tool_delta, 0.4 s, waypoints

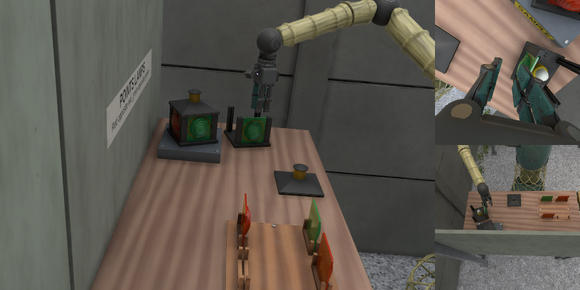R 198 532 1537, -1 100 0, -33 0 95, 30. Base. Camera 1572, 3 41 91, 100 -8 0

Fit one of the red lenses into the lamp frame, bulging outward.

R529354505500501469500
